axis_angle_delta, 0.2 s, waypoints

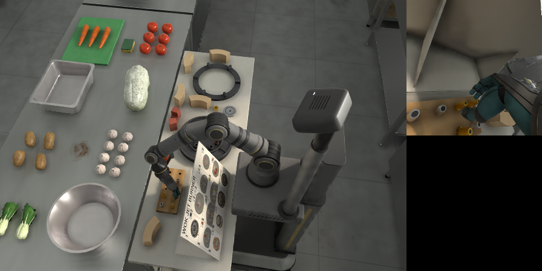R 443 131 90, 0 0 -100, -70 72 0, 31, tips 12 17 104, 18 61 105, 3 61 105. Base. Camera 181 781 1560, 10 -55 -83, -99 -16 -1

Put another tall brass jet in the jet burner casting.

position: 0.0 0.8 -0.9; rotation: 0.23 -0.24 0.94 0.8; gripper: 3.1; thumb: 0.0 0.0 0.0; index: 0.0 0.0 0.0; middle: 0.0 0.0 0.0
base: 0.0 0.0 0.0
